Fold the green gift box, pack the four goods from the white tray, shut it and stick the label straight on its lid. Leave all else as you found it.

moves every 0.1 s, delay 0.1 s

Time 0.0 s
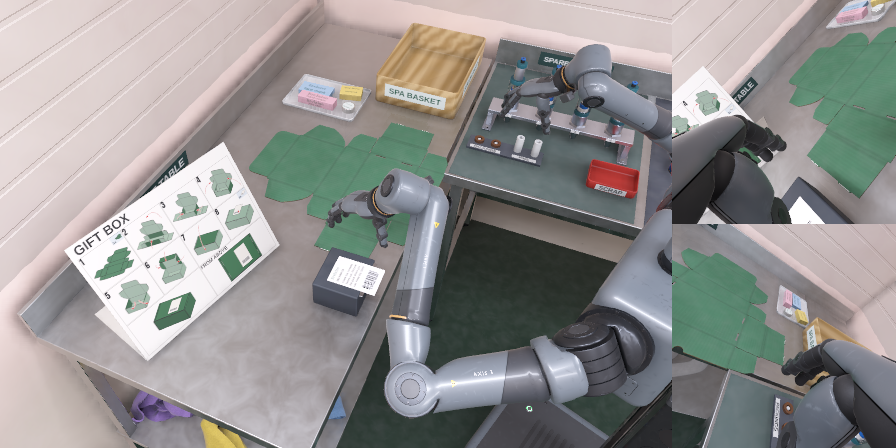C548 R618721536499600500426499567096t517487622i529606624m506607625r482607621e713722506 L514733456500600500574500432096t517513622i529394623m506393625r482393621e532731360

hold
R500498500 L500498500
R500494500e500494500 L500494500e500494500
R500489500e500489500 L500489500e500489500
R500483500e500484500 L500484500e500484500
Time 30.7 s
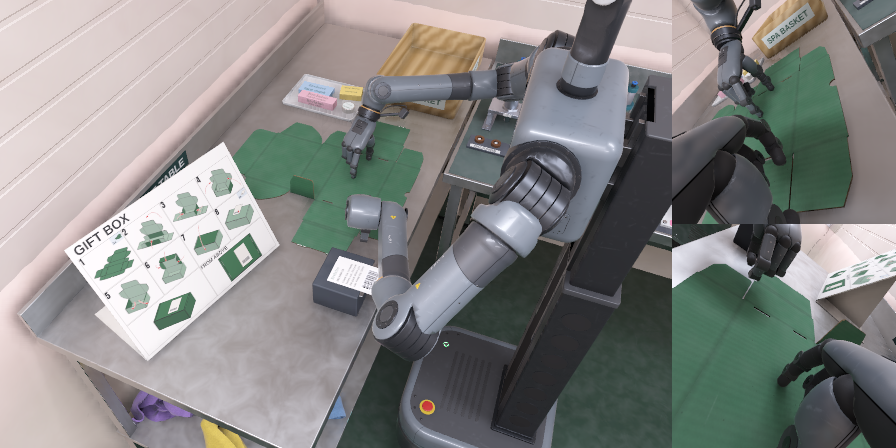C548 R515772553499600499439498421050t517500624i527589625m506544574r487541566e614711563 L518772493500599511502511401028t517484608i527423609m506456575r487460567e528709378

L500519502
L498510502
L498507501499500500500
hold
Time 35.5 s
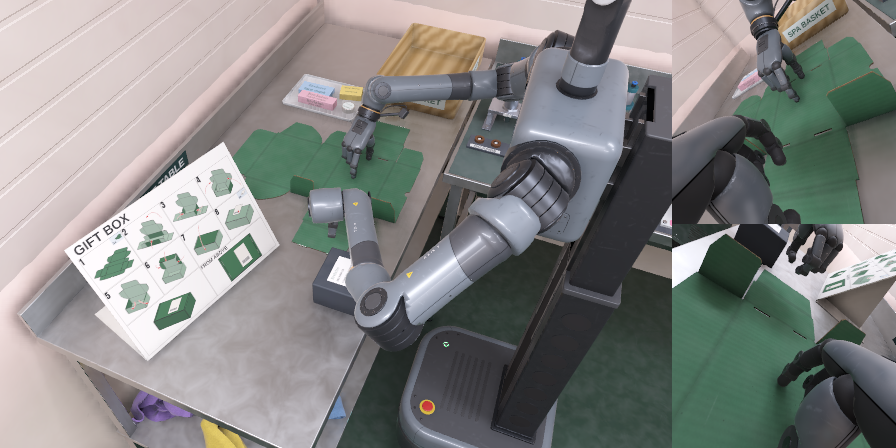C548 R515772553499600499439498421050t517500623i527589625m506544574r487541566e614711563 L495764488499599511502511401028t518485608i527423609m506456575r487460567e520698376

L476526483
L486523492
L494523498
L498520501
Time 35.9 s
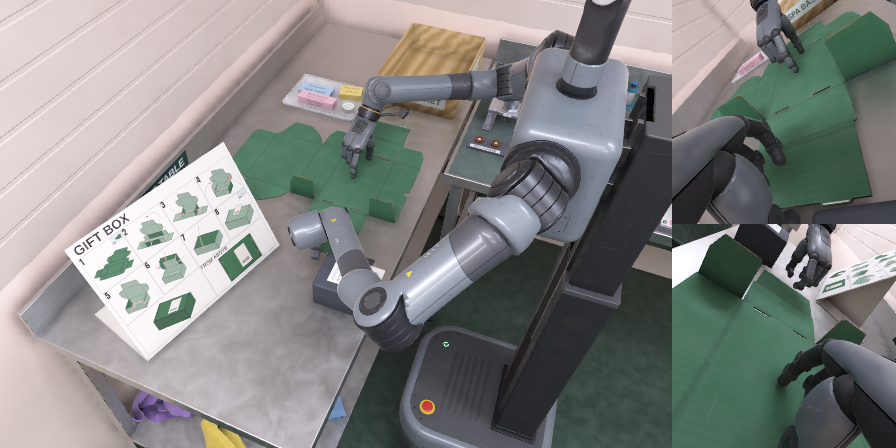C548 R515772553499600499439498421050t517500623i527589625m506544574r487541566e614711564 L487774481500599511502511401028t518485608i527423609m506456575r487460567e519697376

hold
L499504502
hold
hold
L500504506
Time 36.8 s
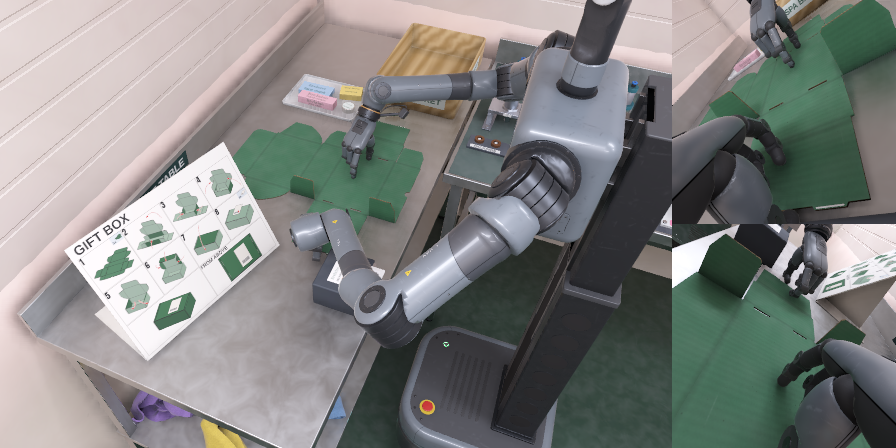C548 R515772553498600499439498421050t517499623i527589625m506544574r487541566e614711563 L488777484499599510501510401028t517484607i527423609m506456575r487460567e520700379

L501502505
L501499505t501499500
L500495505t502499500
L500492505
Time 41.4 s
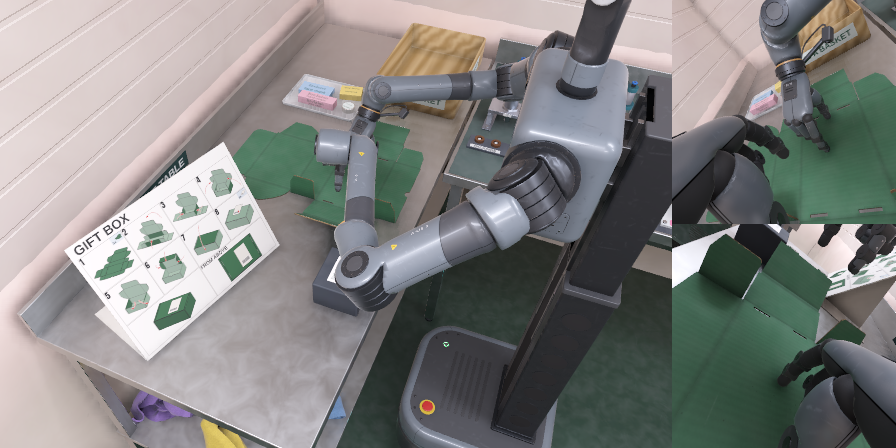C548 R515772553499600499439498421050t517500623i527589625m506544574r487541566e614711564 L501741512499599510502510401055t517502623i528405625m506457577r487460568e512697394

Lt501508498i501492498m500442537r496446549
Lm500456518r495436529
Lm500474502r497462508
Lm500487499r498483498
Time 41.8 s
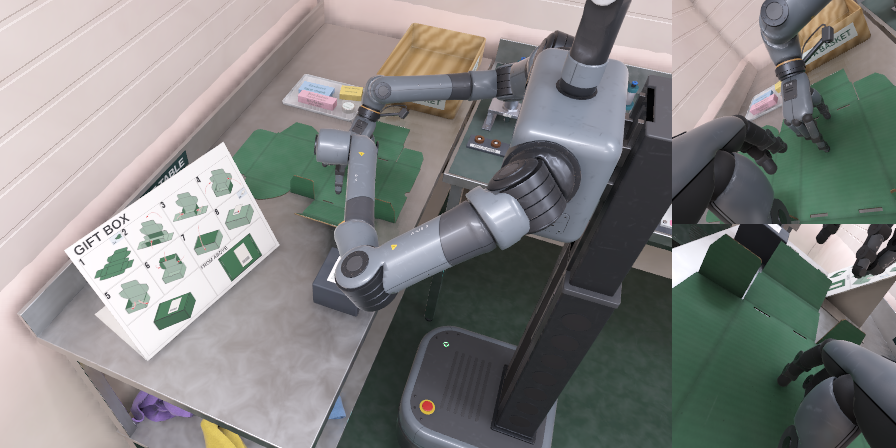C548 R515772553499600499439498421050t517500623i527589625m506544574r487541566e614711564 L501741512499599510502510401094t517512622i529397624m506406626r484414623e512697394

Lr499492498
hold
R503512501 L498503503t500490502i500501500m500504500r500502500
R502500500 L501510510499502500500t500489502i500503500m500511500r501508500
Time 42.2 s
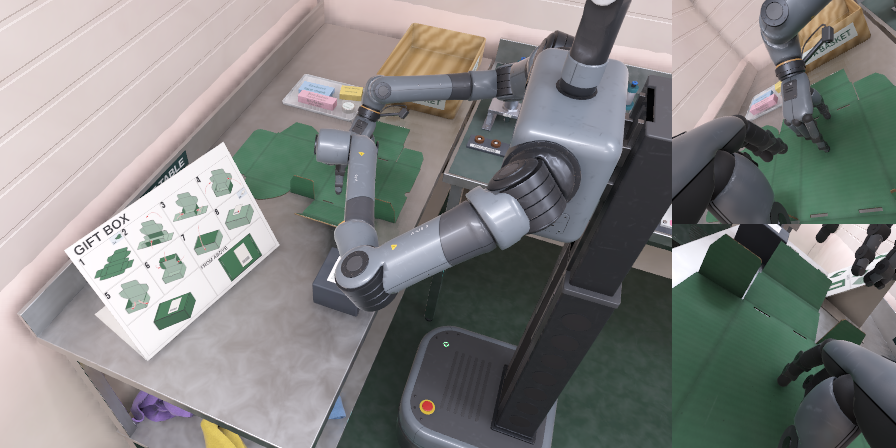C548 R515772553499600499439498421050t517500623i527589625m506544574r487541566e614711564 L501741512499599510502510401096t517513622i529398625m506393625r482394621e512697394

R500488501t500506500i500497500 L504519519498504500500i500503500m500511500r501510500
R494478512t501518501i499483500m500500498r500500498 L507526527497505500500i500500499m500505500r500505500
R490478525t501532498i497469497m500500497r500500497 L510531532497507500500i500498498m500502500r500503500
R488486537t499498499i500502497m500500502r500500501 L511533534497507500500m500501500
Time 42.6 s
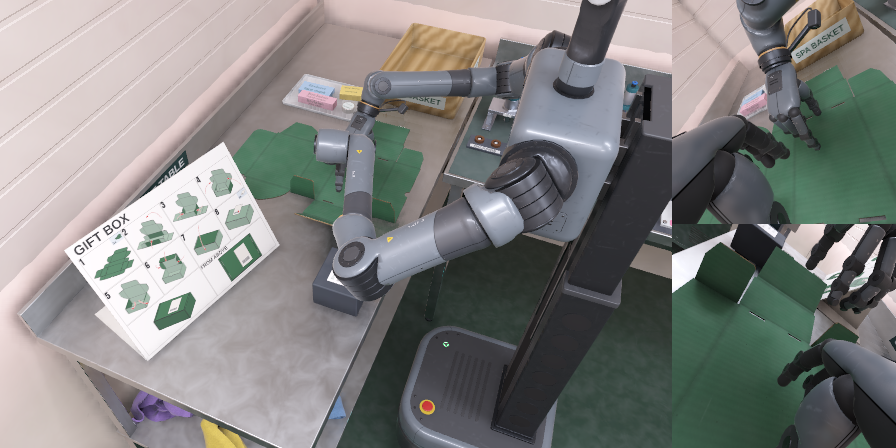C548 R514768555499600499439498421043t517506624i527586625m506544573r487541565e614710565 L502748519500600507497507400081t517502624i528405627m506404625r483403621e511699402

R487494545t500493493i501507489m500500503 L509534532496507500500
R487501549499503501500t500493485i501507485 L507537524497505501500i500501499
R488506548498506502500t500503485 L504537515499503501500
R491510546497508503500t500509498i499493499m500500499r500500499 L503533506
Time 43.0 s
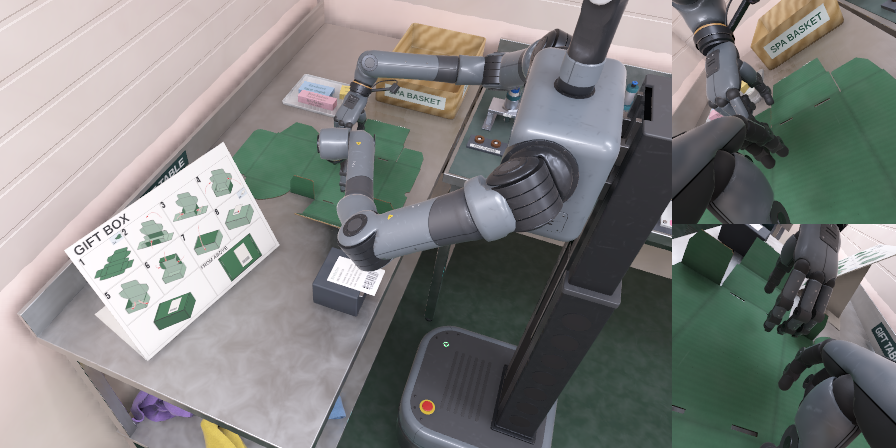C548 R509765574498600498438497422033t517512618i527580615m506544575r487541566e605706567 L506763532500600502487502401081t517502624i528403625m506405625r483404621e514701420

R493513541497509503500t500498499i500500499m500501500r500500501 L501524501
R496510524498507502500t500499501i500498498m500501500 L500514499
R499505507500503501500t501508497i500491493m500500498r500500499
Rt500499496i500502499m500499500r500499500 Lt499499500
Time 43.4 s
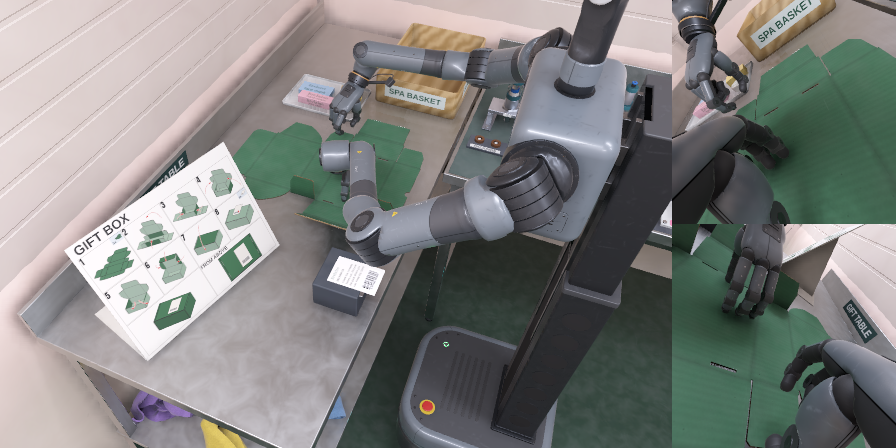C548 R505769590494600493430491429028t517515612i527575610m506544575r487541567e595703566 L507773534500600502485502401081t517503623i528405625m506405624r483405621e517704424

Rt500499497
R499501500500500500500r500500501 L499500500t499499500
Rt500498499m500500501 Lt499498500
hold
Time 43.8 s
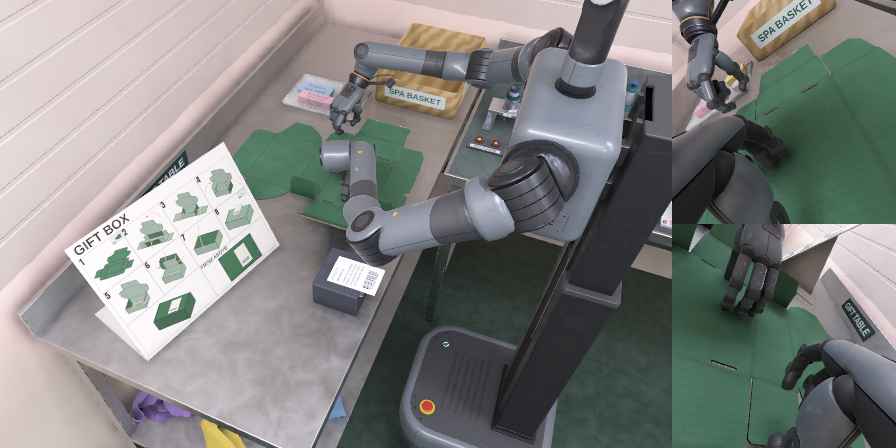C548 R505769590493600493430491430027t517516608i527576609m506543574r487540567e595703566 L507773534500600502486502401081t517502623i528405625m506405624r483405621e517704424

Lt500499500
hold
Lt500501500
L500501500
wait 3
R500502501 L500502500
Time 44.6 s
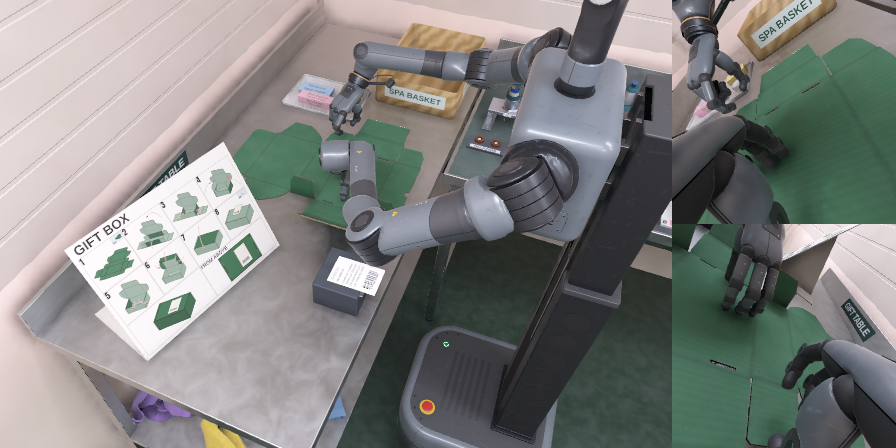C548 R505769590493600493430491430028t517516608i527577609m506543575r487540567e595703566 L507773535500600502486502401080t516502623i528405625m506405624r483405621e517704424

R498514505500502500500 L500510499t501500500
R497526509499503501500 L500518498
R497521507 L499519497t501498501
L499519496m500497501
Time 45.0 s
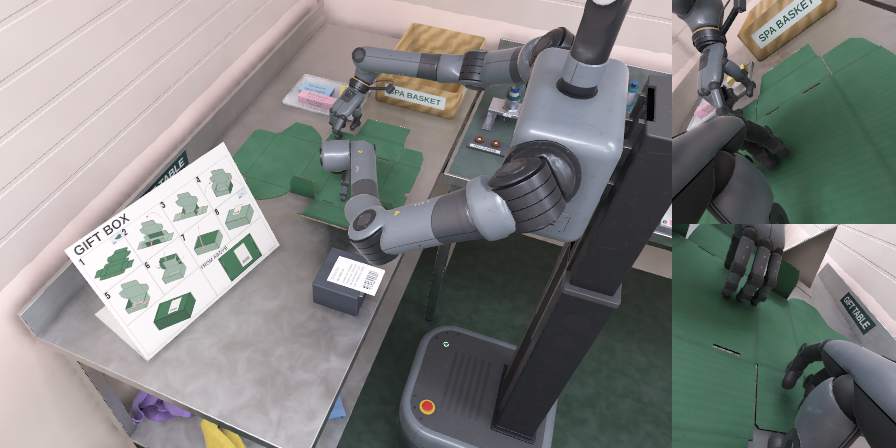C548 R505776592492599493428489432028t517516608i527577609m506543575r487540567e590703564 L507773535499600502486502401082t516504623i528405625m506407624r483405621e518704425

Lt501496501
Lt501495501m500496502
Lt501494501m500495502
hold
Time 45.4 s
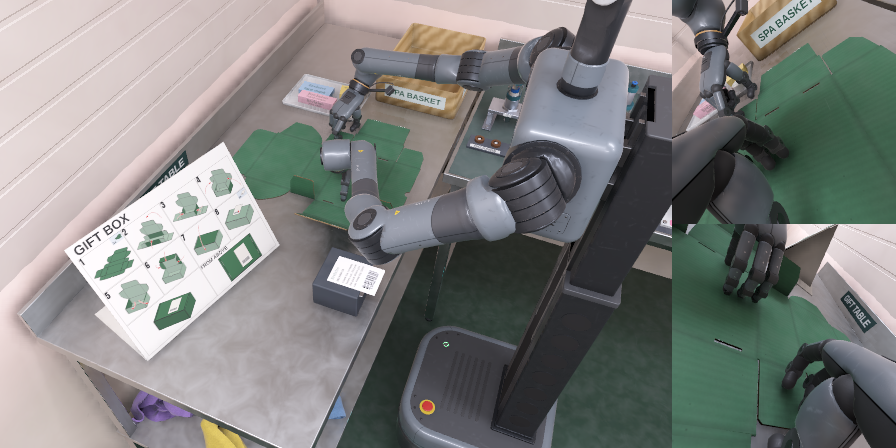C548 R505776592492599493428489432028t517516608i527577609m506543575r487540567e588703564 L507773535499600502486502401082t516504623i528405625m506407624r483405621e518704426

R497503502 Lt502494501m500495502
R496504503 Lt502493501m500494502
hold
Lt502493501m500494502
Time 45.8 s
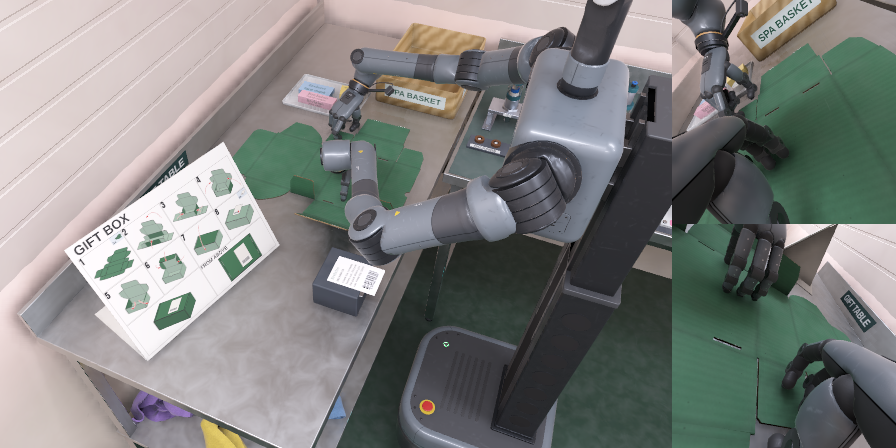C548 R504777592492599493428489432028t518516608i527577609m506543575r487540567e587702564 L507773535499600503486502401081t516503623i528405625m506406624r483405621e518704425

Lt502493501
Lt502493501m500494501
R497503502
R497503499 Lt502492501m500493501
R496503496
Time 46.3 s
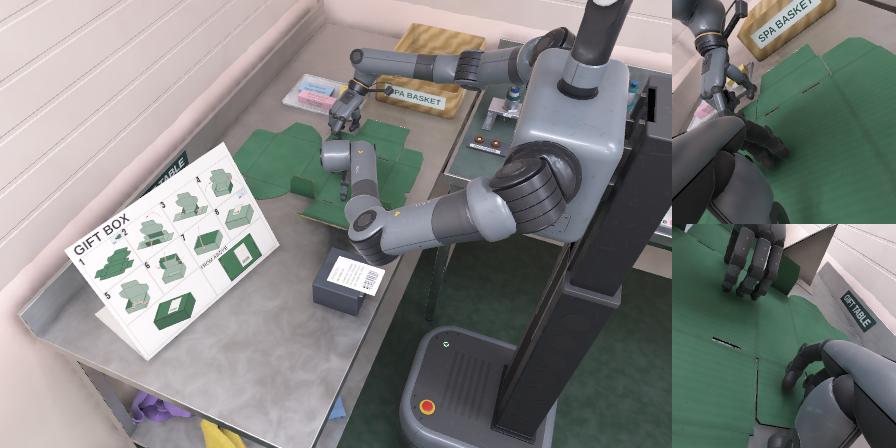C548 R504777592492599493428489432028t518516608i527577609m506543575r487540567e587702563 L507773535499600503485502401081t517503623i528405625m506406625r483405621e518704425

R496503495
R496503494
R496503497
R497503499
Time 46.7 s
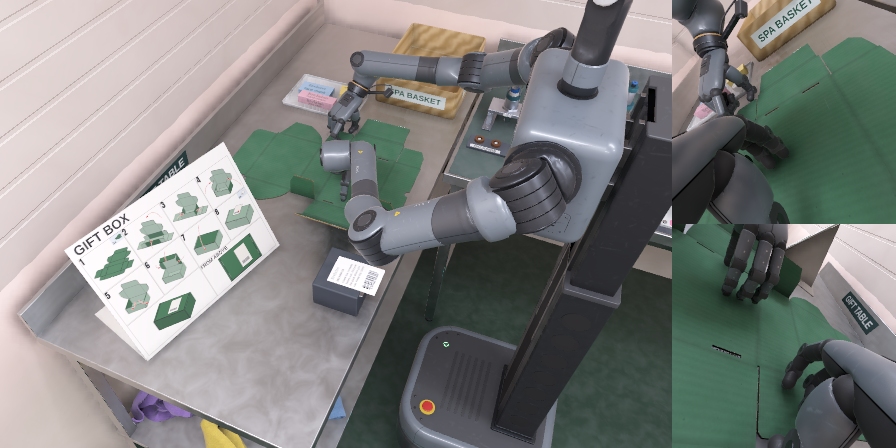C548 R504777589492599493428490432029t517515608i527577609m506543575r487540567e589704563 L507773535499600503485502401081t517502623i528405625m506405625r483405621e518704425

R497500500 Lm500493501
R497496500 Lt502491502
R496493500t501501499
R496492499t501502499
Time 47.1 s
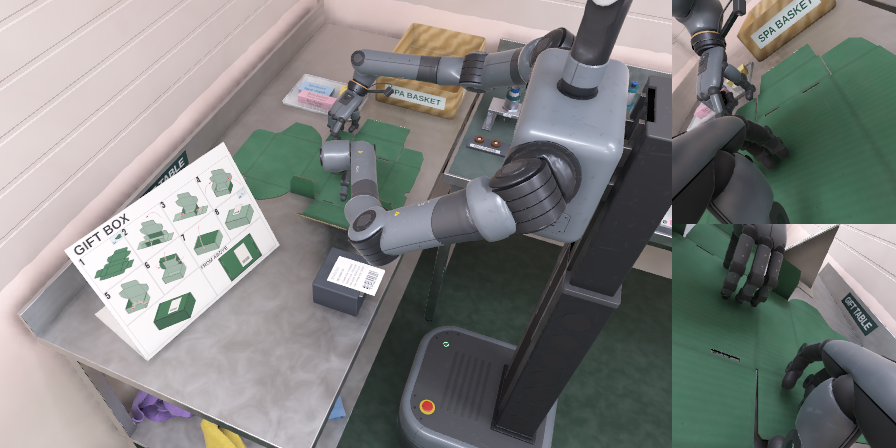C548 R504775589492599493428490431029t516514608i527577609m506543575r487540567e590704564 L507773535499600503485502401081t517502624i528405625m506406625r483405621e518704425

R496490498 Lm500492501
R495488496t502502499
R492485492 Lt502495501i500501500m500495501
R490483487 Lt501495501i500503501m500500501
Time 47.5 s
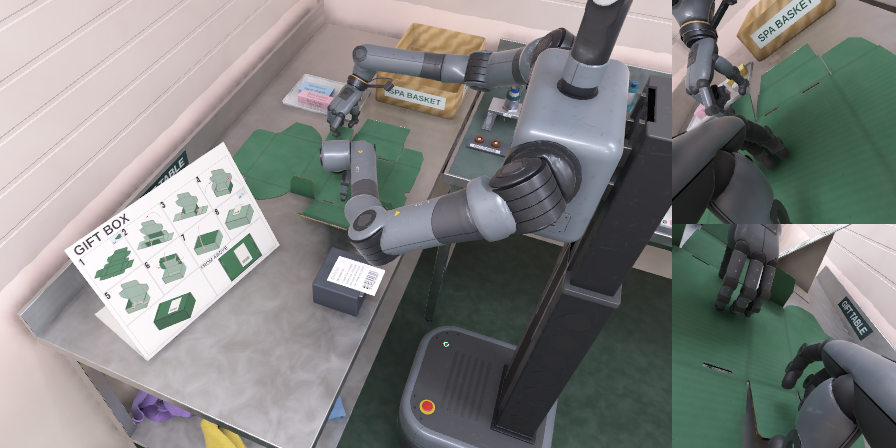C548 R503769588492599494428490431029t516515608i527577609m506543575r487540567e593704565 L507773535499600502485502401080t517502624i528405625m506406625r483405621e518704425

R488483481t502502499 Lt501491501i500506501m500502500
R487486477 Lt501488501i500506501m500502500
R485492472 L499519496
R484500471
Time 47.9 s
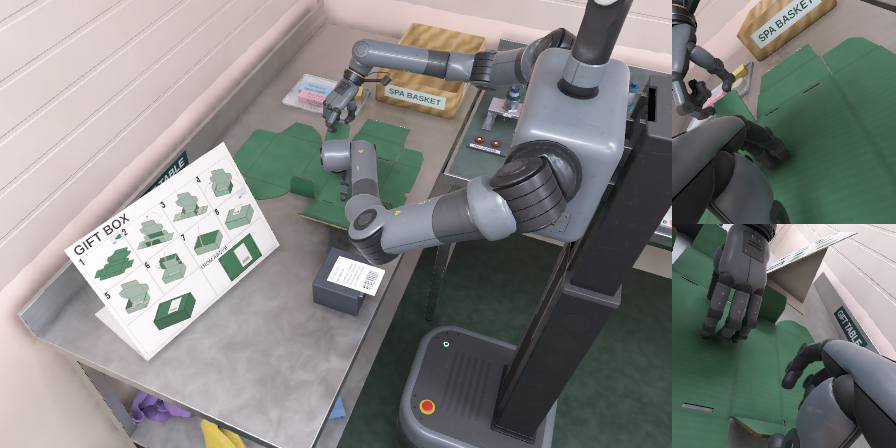C548 R500760580492600494428490432028t518516607i527577609m506543575r487540567e597704566 L507773535499600502486502401080t516504624i528407625m506407624r483405621e518704425

R484511470 L499519496t501489501i500504500
R484521470 Lt501490501
R487531474t498498501 Lt501492501i500503500m500501500
R487532478t498497501e493509489 Lt501494501i500501500m500501501
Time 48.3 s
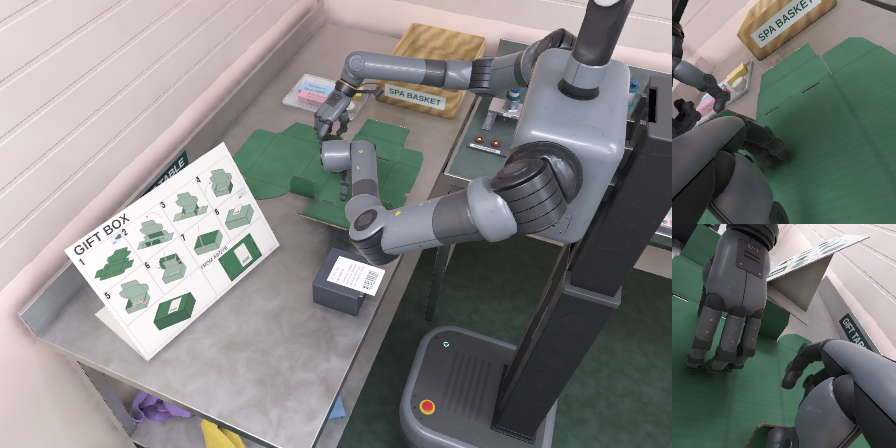C548 R494763567493600493428490431026t519518607i527577609m506543575r487540567e596707563 L507773535499600502486502401079t516503623i528408625m506406624r483405621e518704426

R489528482t498498501 Lt501494501
R492526486 Lt501495501i500499500m500500501
R495518493t499499501 L499519496t501496501m500499501
R497508499 Lt501497501
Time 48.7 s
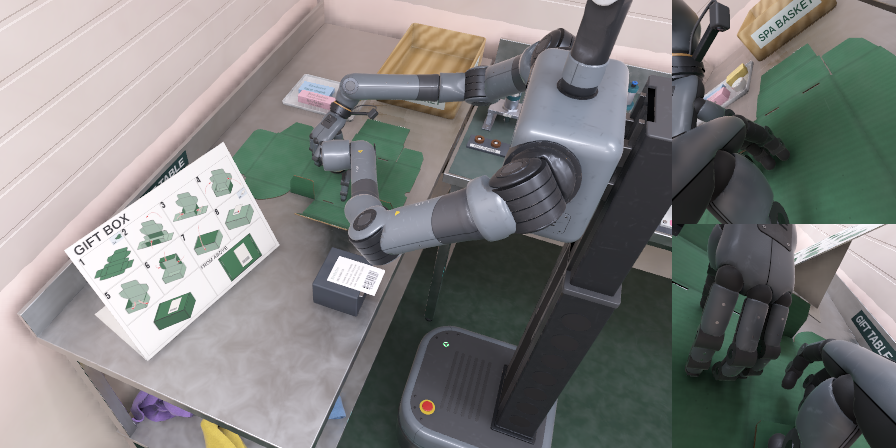C548 R491774559492599493428489432028t517516607i527577609m506543575r487540567e592711559 L507773535499600502486502401079t516503623i528408625m506406624r483405621e518704425

hold
R498505501 Li500498500
R500493506t500499501
R502479512 Lt501497500
R505465520
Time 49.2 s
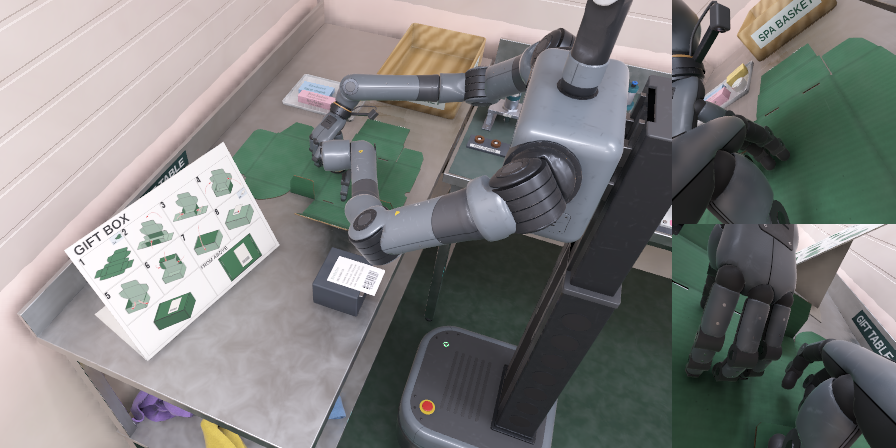C548 R491773560492599493428490432028t517515608i527577609m506543575r487540567e593711559 L507773535499600502486502401080t516503624i528408625m506407624r483405621e518704425

R509459524 Lt501496501i500499500
R520467521t500501499 Lt501496501
R532481515 Lt501497501
R543495510 Li500498500
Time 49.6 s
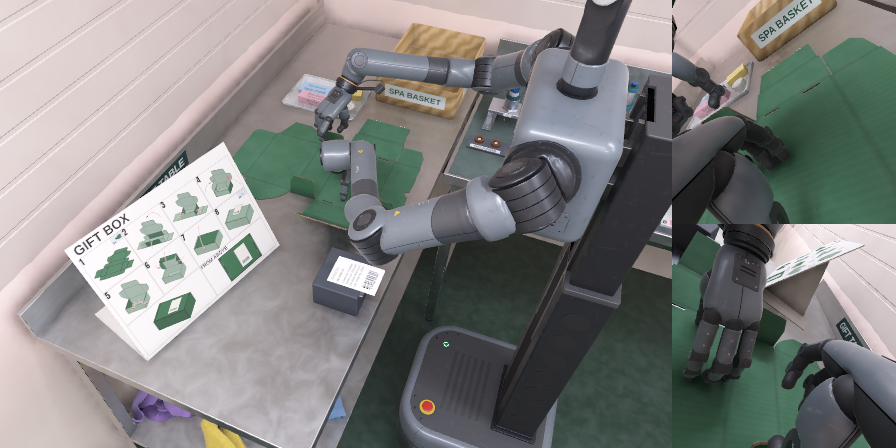C548 R497756568492599493428489432029t517515608i527577609m506543575r487540567e600707565 L507773535499600502486502401080t516504623i528408625m506407624r483405621e518704425

R549503507
R551510505
R550514505
R549519506 Lt501496501i500499500
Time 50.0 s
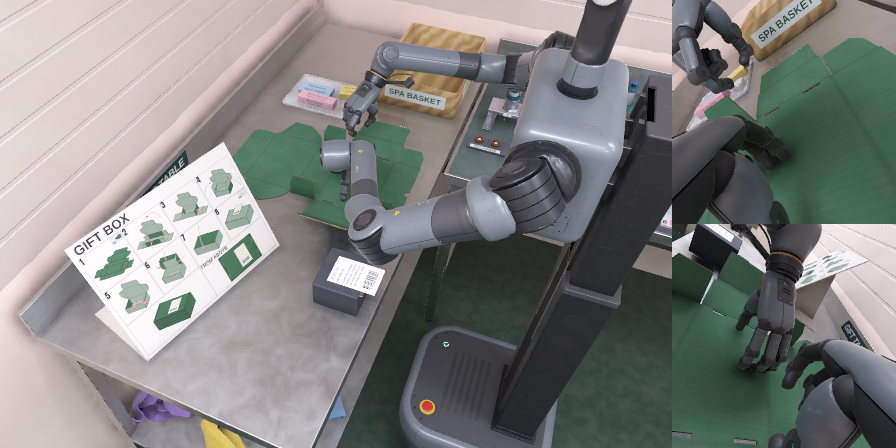C548 R518756571492599494428489432028t517516608i527577609m506543575r487540567e621706568 L507773535499600502486502401080t516504623i528408625m506407624r483405621e518704425

R548524506
R546526506
R545527507499501499500 Lt501494501i500500499m500499501
R535525506 Lt501493501i500501500
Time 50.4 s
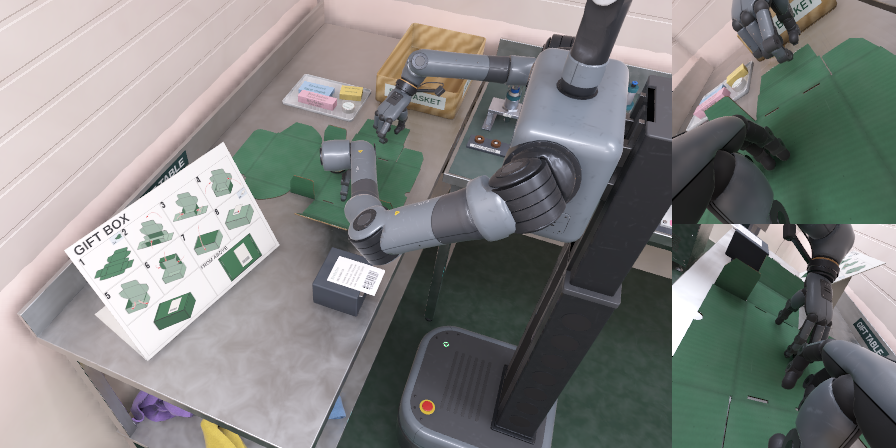C548 R540764572492599493428489432028t517516608i527577609m506543575r487540567e640705564 L507773535500600502486502401080t516504624i528408625m506407624r483405621e518704425

R522523503 Lt501492501
R510523501e504501497 Lt501494501i500500501
R502523500
R498515501 Lt501496501i500499500
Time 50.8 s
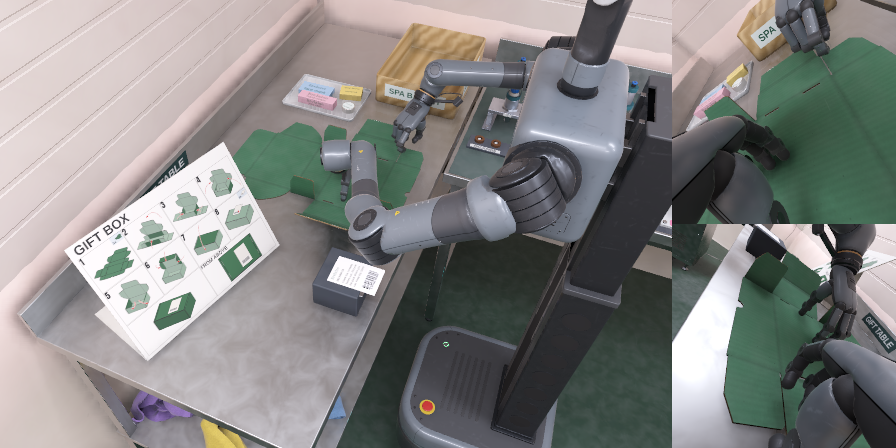C548 R552774573492599493427489432028t517516608i527577609m506543575r487540567e647705561 L507773535499600502486502401080t516503624i528408625m506407624r483405621e518704425

R497507501 Lt501493501i500501500
Lt501490501i500503500m500501500
Lt501489501
R497505500 Lt501490501
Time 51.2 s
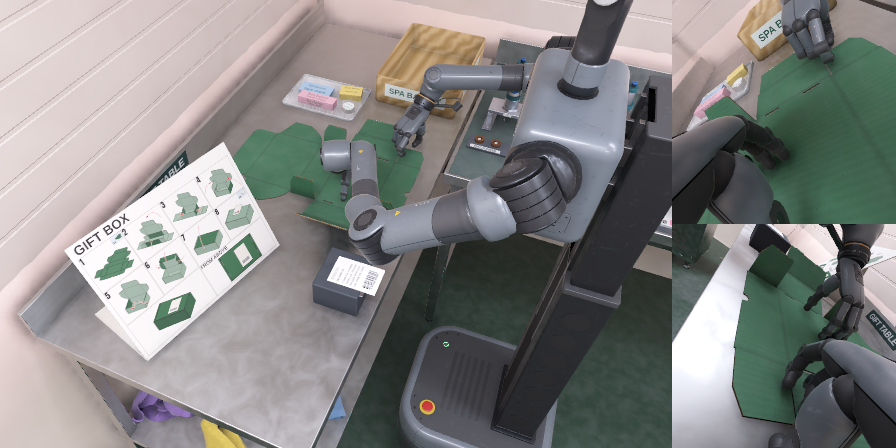C548 R552777573492599493427490432028t517516607i527577609m506543575r487540567e646706561 L507773535499600502486502401080t516503624i528408625m506407624r483405621e518704425

R496505497t500499501 Lt501492501i500502500m500500501
R495504494 Lt501493501i500501500
R494504492 Lt501495501
R494504492 Li500499500m500499501
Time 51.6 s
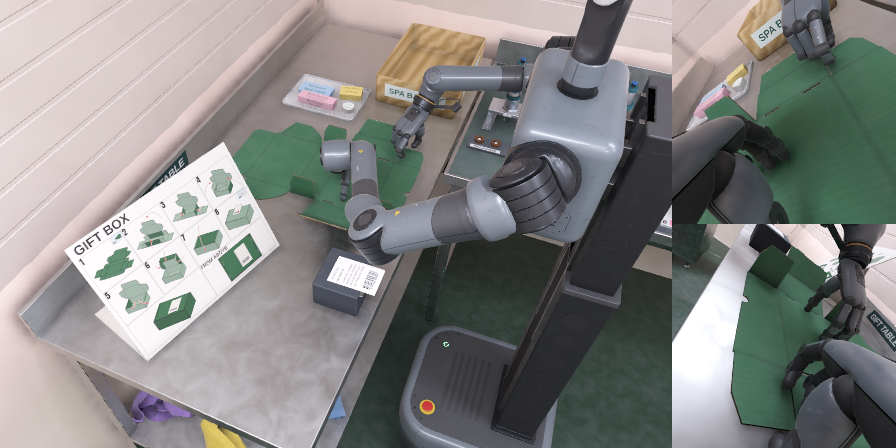C548 R551777572492600494427490432028t517516608i527577609m506543575r487540567e646706560 L507773535499600502486502401080t516503623i528408625m506407624r483405621e518704425

R495504494 Lt501496501
hold
R497501499 Lt501497501
R497497499t502500500
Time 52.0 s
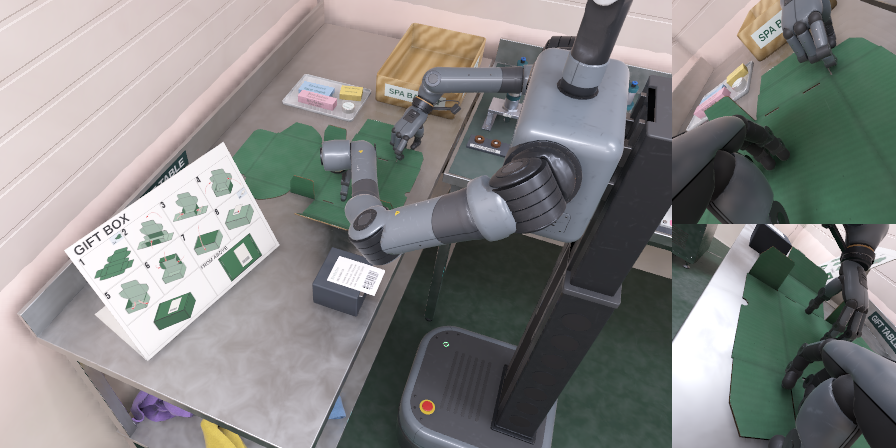C548 R550777570492600494427490432029t516515608i527577609m506543575r487540567e646706560 L507773535499600502486502401080t516504623i528408625m506407624r483405621e518704425

R496493499t502501500 Li500498500
R496491498 Li500498500
R496489496 Lt501495501i500499500
R495486494t502502499 Lt501493501
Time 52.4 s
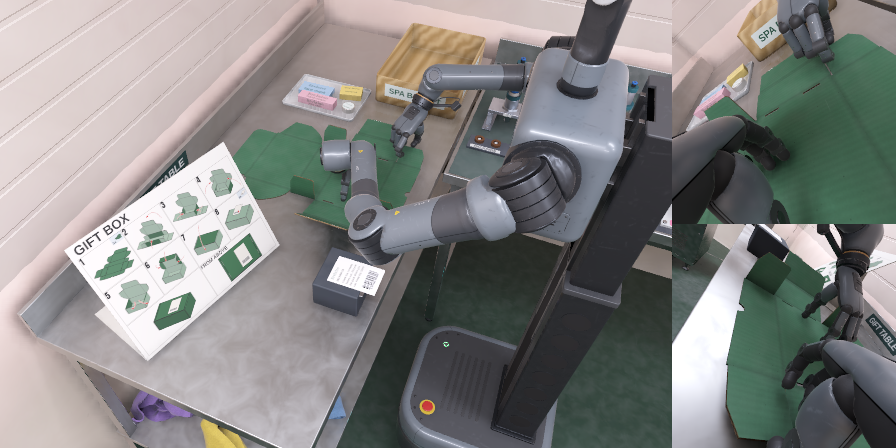C548 R550773570492599493427490432030t517514609i527577609m506543575r487540567e647705561 L507773535499600502486502401080t516504624i528408625m506407624r483405621e518704425

R493483490 Li500501500m500499501
R491481486t502503498
R489482480 Li500501500
R487485475499500500500t503504498 Li500499500
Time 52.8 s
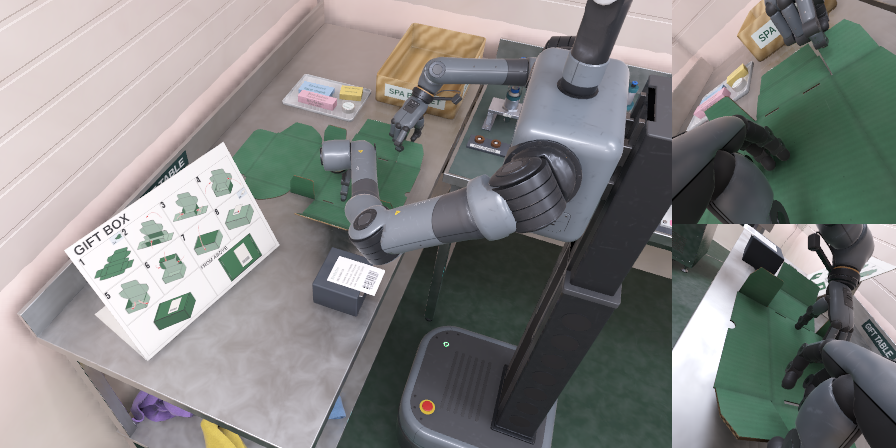C548 R548765566492599493427490432029t517515608i527577609m506543575r487540567e649703561 L507773535499600503486502401080t516504624i528408625m506408624r483405621e518704425

R486490473 Lt501494501
R485498471 Lt501495501
R484507471 Li500499500m500499501
R485514472t499500500
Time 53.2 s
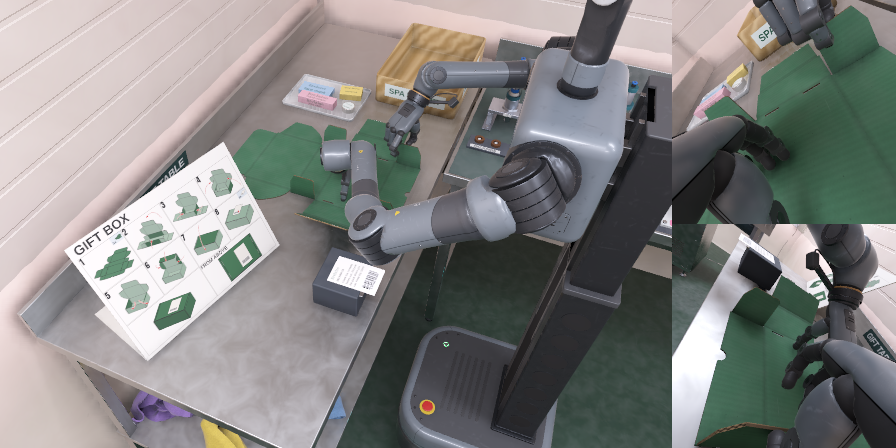C548 R543761554492599493427490432026t519517607i527577609m506543575r487540567e649703562 L507773535499600502486502401080t516504624i528408625m506407624r483405621e518704425

R486521473
R487525476t499499500
R489527481 Lt501495501
R492526487t499498501 Lt501494501
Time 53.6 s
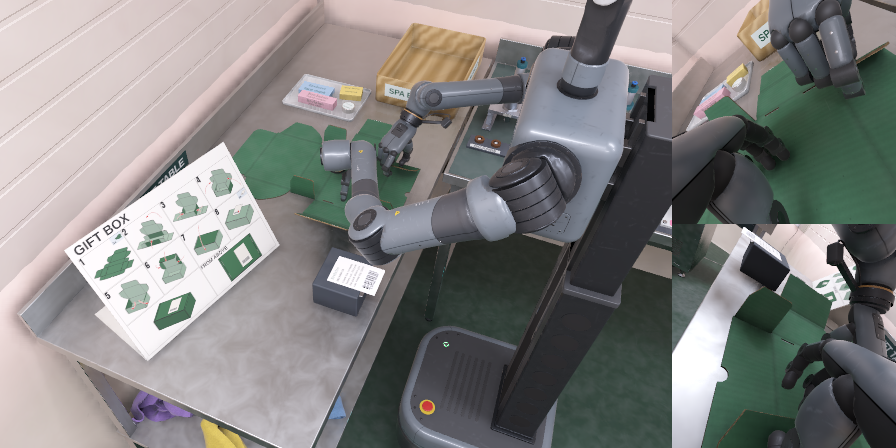C548 R538770542492599493427489432027t518517607i527577609m506543575r487540567e644709559 L507773535499600502486502401080t516504624i528408625m506407624r483405621e518704425

R495517493
hold
R498507500 Li500501500
R498506501 Lt501494501
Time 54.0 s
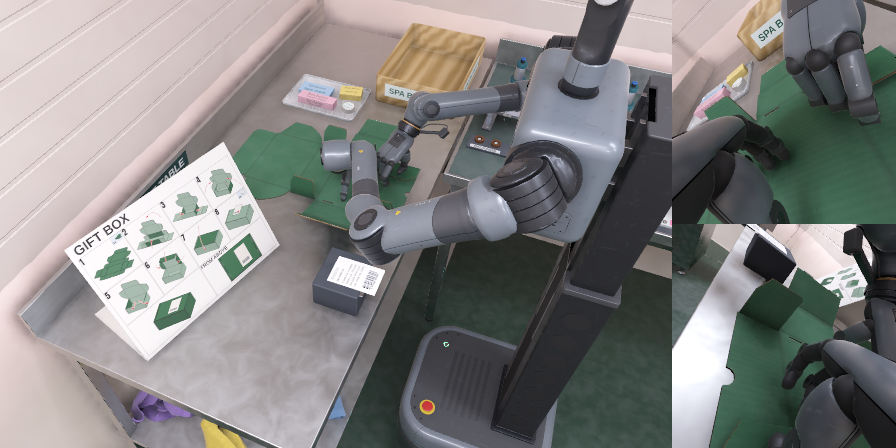C548 R537774540492599494427490432028t517516607i527577609m506543575r487540567e642712557 L507773535499600502486502401080t516503624i528407625m506407624r483405621e518704425

R500494506t500499501
R502480512
R505465520
R507459525t500499500 Lt501495500i500499500
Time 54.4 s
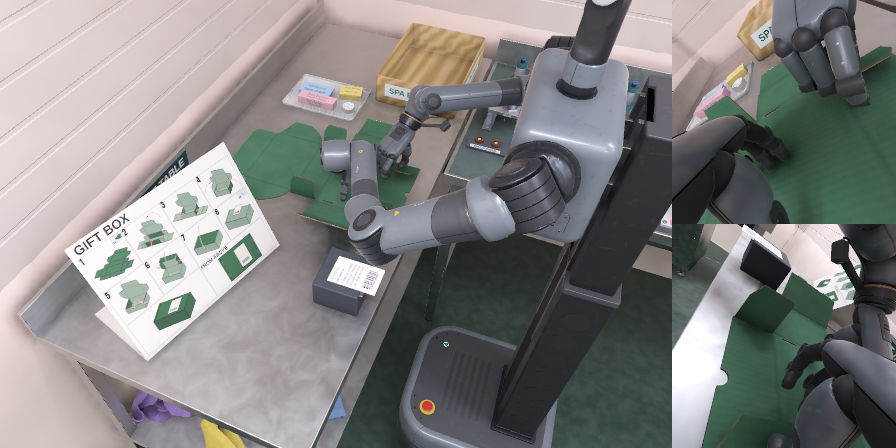C548 R538768542492599493427489432028t517515608i527577609m506543575r487540567e644710558 L507773535499600502486502401080t516504624i528408625m506407624r483405621e518704425

R505466534t500500499
R501479542
R497492550t500501500 Lt501496501
R495500554 Li500499500m500499501
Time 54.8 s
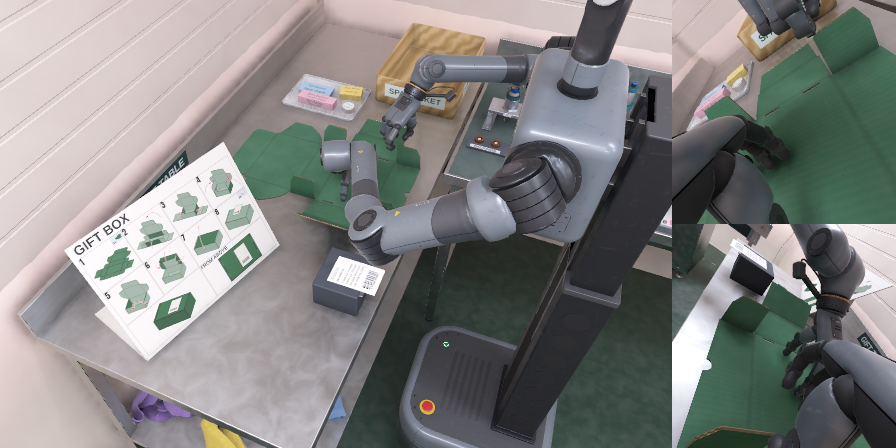C548 R541755558492599493427489432028t517515608i527577609m506543575r487540567e647702563 L507773535499600503486502401080t516504623i528407625m506407624r483405621e518704425

R495506555
R495510554
R496517552
R496523549 Lt501497501
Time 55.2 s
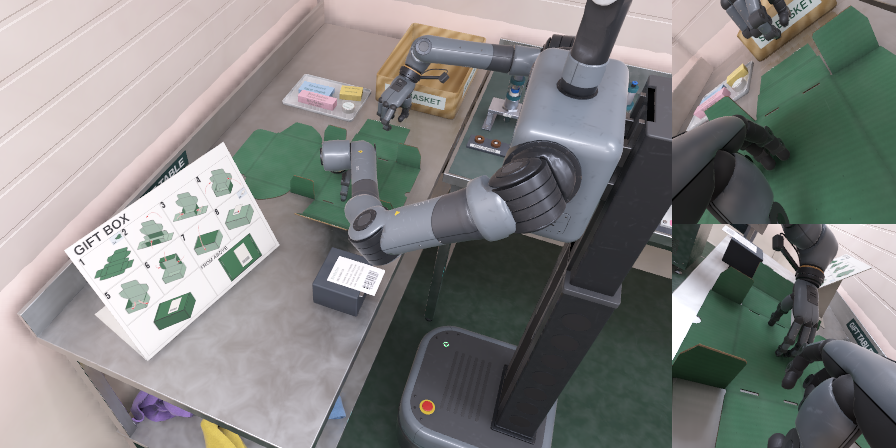C548 R540757581492599493427489432028t517516608i527577609m506543575r487540567e639701567 L507773535499600502486502401080t516504623i528408625m506407624r483405621e518704425

R495528547 Li500498500
R495530546
R496529536
R497525523 Lt501496501
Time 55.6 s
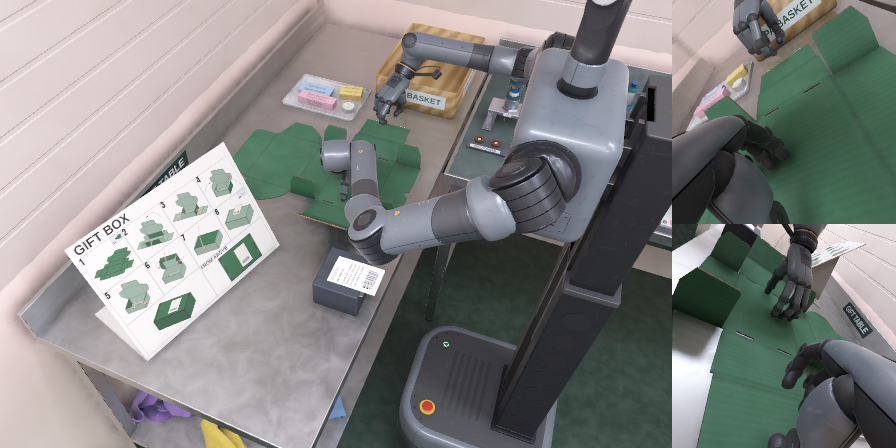C548 R539768600492599492428489432028t517516608i527577609m506543575r487540567e625703569 L507773535499600502486502401080t516504623i528408625m506407624r483405621e518704425

R498524511 Lt501495501i500499500
R498523504 Lt501493501
R498516501 Lt501492501i500501500m500499501
Lt501491501
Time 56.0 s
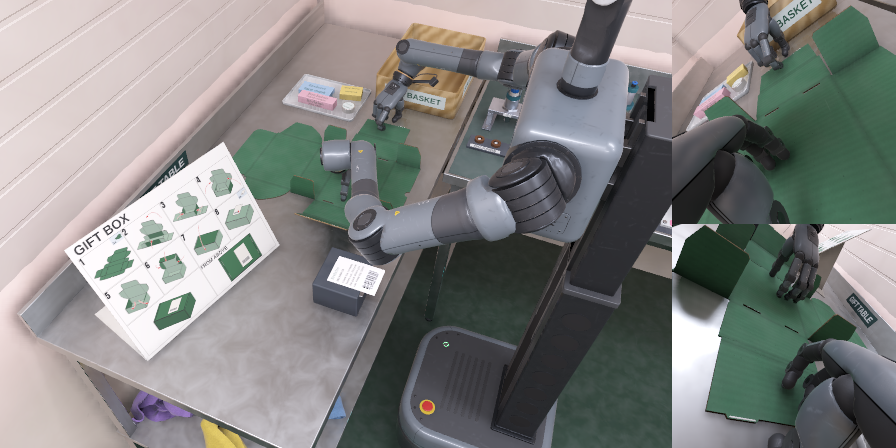C548 R538777604492599493427489432028t518516607i527577609m506543575r487540567e617705569 L507773535499600502486502401080t516504624i528407625m506407624r483405621e518704425

Li500502500
Lt501492501
R498505500t499499501 Lt501494501i500501500
R496505497 Lt501495501
R494504494 Li500499500
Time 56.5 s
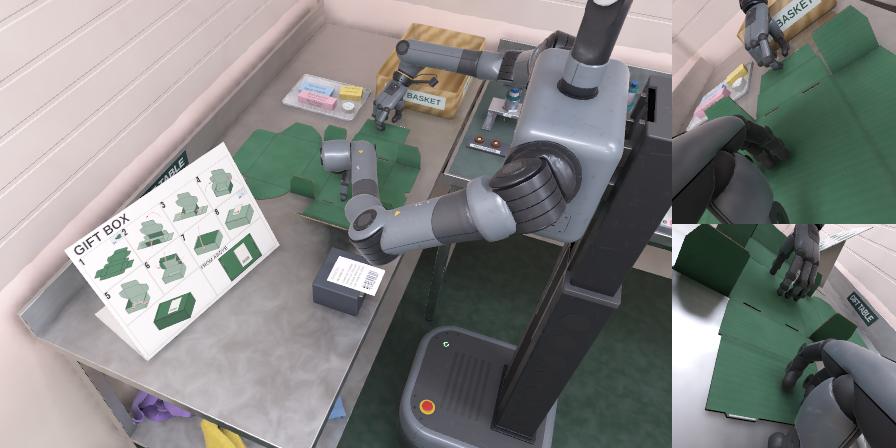C548 R538777604492599494427490432028t518516607i527577609m506543575r487540567e617705569 L507773535499600502486502401080t516503623i528407625m506407624r483405621e518704425

R494504491 Lt501496501m500499501
R494504491
R495504494
R497503498
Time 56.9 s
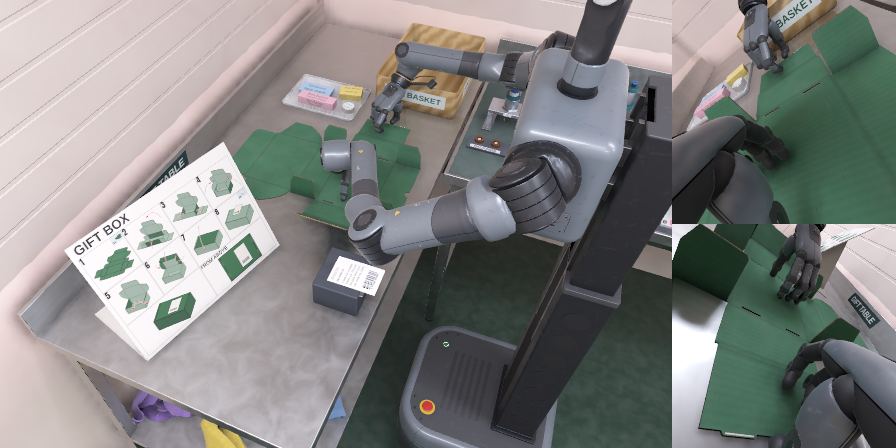C548 R537777601492599494427490432028t516515608i527577609m506543575r487540567e618706568 L507773535499600502486502401080t516504623i528407625m506407624r483405621e518704425

R497500498t501500500 Lt501494501i500501500
R497497498
R497493498t502501499
R497491498 Lt501494501i500499500
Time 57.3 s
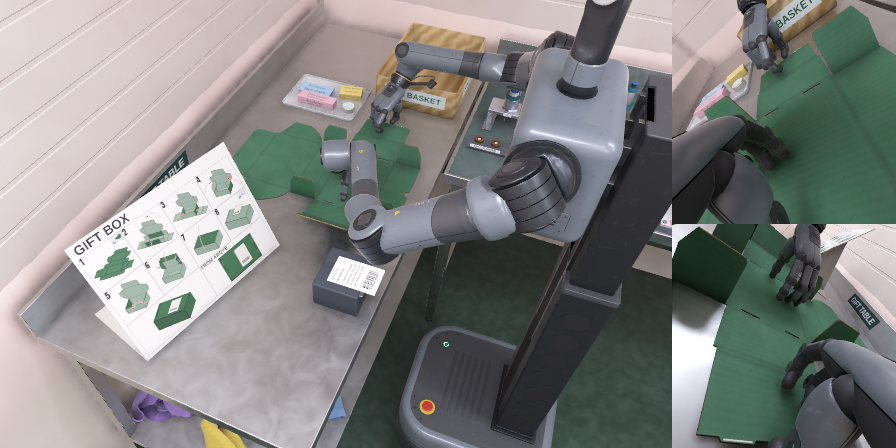C548 R537776600492599493427490432030t516514609i527577609m506543575r487540567e619706568 L507773535499600502486502401080t516504623i528407625m506408624r483405621e518704425

R496489497t503502499 Lt501495501
R495487495t503503499
R494486492
R493485489t503504498
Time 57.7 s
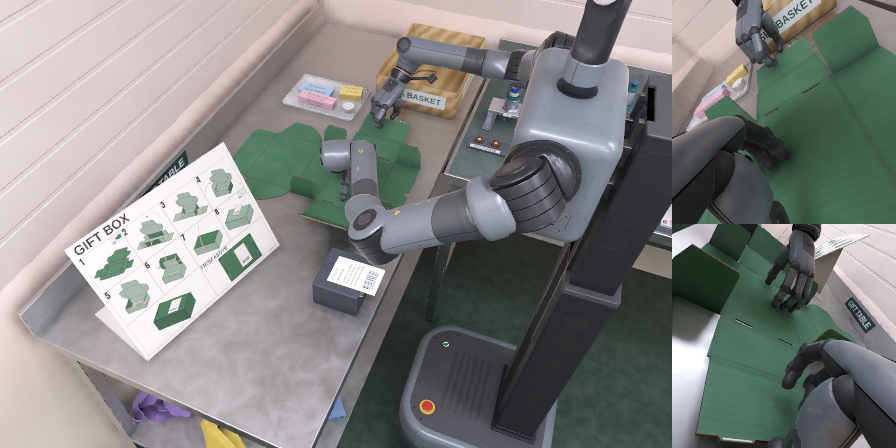C548 R536770600492599494427490432030t516513609i527577609m506543575r487540567e621705569 L507773535499600502486502401080t516504623i528407625m506408624r483405621e518704425

R492484486 Lt501496501
R491485483
R489486480t503503498
R489484480t503502499 Lt501495501
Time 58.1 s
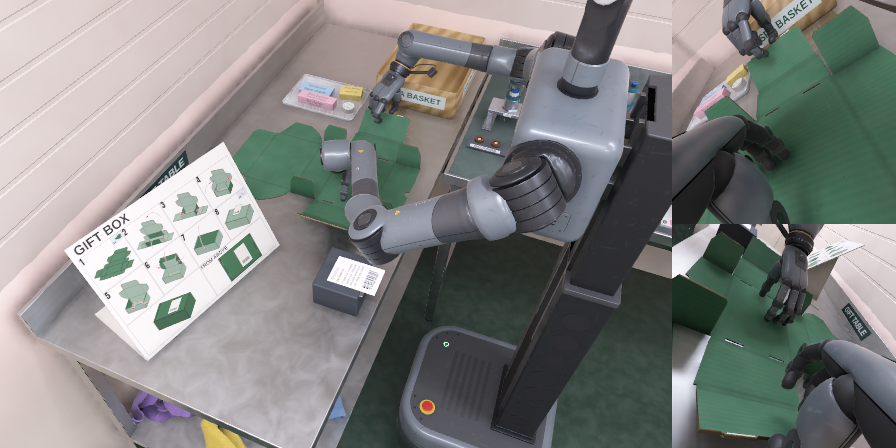C548 R534763595492599494428490432028t517516607i527577609m506543575r487540567e625703569 L507773535499600502486502401080t516504624i528407625m506408624r483405621e518704425

R489483480 Lt501494501
R489481480e506494503 Lt501493501i500501500
R489481479 Lm500499501
R488483479t500499500 Lt501493501
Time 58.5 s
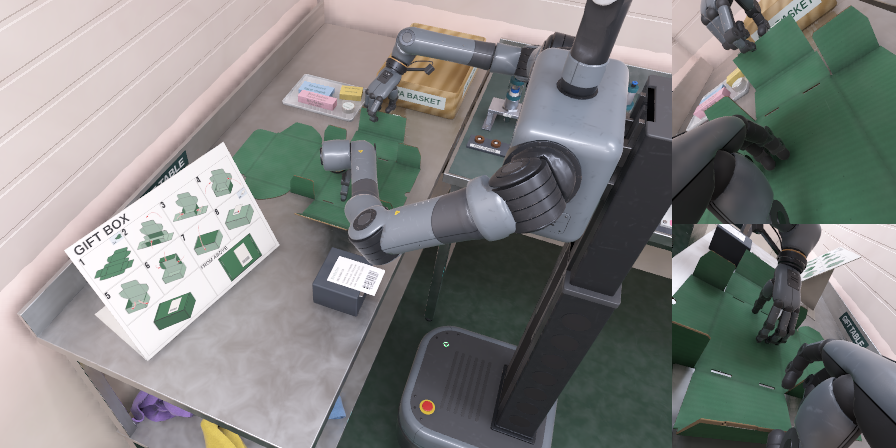C548 R530754586492599493427490432026t519518607i527577609m506543575r487540567e628702570 L507773535499600502486502401080t516504624i528407625m506407624r483405621e518704425

R487485477t499499500
R485486473t499498501
R485489473t499499500 Lt501494500i500500501
R486491477t499499500 Lt501495500
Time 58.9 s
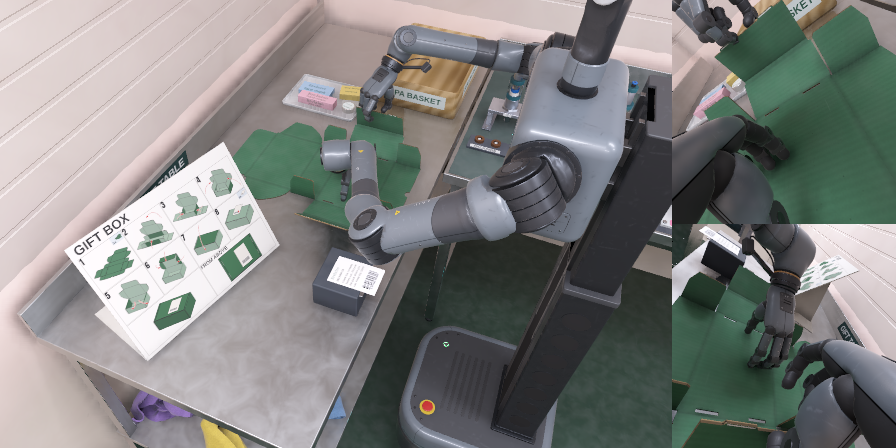C548 R526746575492599493427490432027t519517607i527577609m506543575r487540567e628701570 L507773535499600502486502401080t516504624i528407625m506407624r483405621e518704425

R494498496t499499500 Li500499500m500499501
R504506518t499499500 Lt501496501
R512511534t499499500 Lm500499500
R515512541
